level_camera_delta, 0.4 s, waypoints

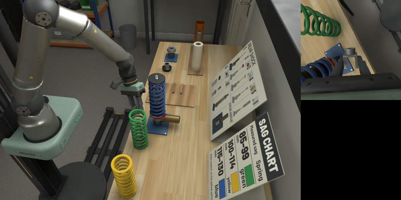R -91 723 734, 18 92 -34, -77 35 54, 36. Camera 800, -3 68 74, 100 4 0

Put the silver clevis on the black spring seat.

R500410510488555455484
